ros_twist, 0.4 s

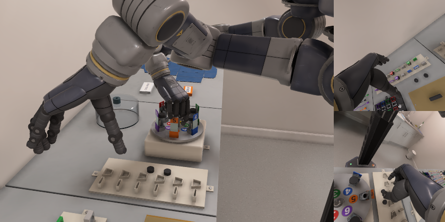R 417 -111 176, -1 0 -100, -80 61 1, 24, tips 15 19 124, 15 74 126, 6 43 74, -10 40 66, -21 39 59. L 498 344 359, 0 0 -100, -100 0 0, 96, tips 15 12 123, 21 -106 124, 4 -106 125, -13 -107 122, -28 -104 102. Base. Camera 302 710 612, 16 -88 -44, -98 -18 1

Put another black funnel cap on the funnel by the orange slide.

right_twist: {linear: {x: 0.033, y: 0.134, z: -0.213}, angular: {x: 0.00, y: -0.01, z: 0.51}}
right_gripper: {position: 0.025}
right_thumb: {thumb_x: 0.000, thumb_y: 0.000, thumb_z: 0.000}
right_index: {index_x: 0.000, index_y: 0.000, index_z: 0.000}
right_middle: {middle_x: 0.000, middle_y: 0.000, middle_z: 0.000}
right_ring: {ring_x: 0.000, ring_y: 0.000, ring_z: 0.000}
right_little: {little_x: 0.000, little_y: 0.000, little_z: 0.000}
left_twist: {linear: {x: 0.000, y: 0.001, z: 0.000}, angular: {x: 0.00, y: 0.00, z: 0.00}}
left_gripper: {position: 0.096}
left_thumb: {thumb_x: 0.000, thumb_y: 0.000, thumb_z: 0.000}
left_index: {index_x: 0.000, index_y: 0.000, index_z: 0.000}
left_middle: {middle_x: 0.000, middle_y: 0.000, middle_z: 0.000}
left_ring: {ring_x: 0.000, ring_y: 0.000, ring_z: 0.000}
left_little: {little_x: 0.000, little_y: 0.000, little_z: 0.000}
cmd_vel: {linear: {x: 0.000, y: 0.000}, angular: {z: 0.000}}
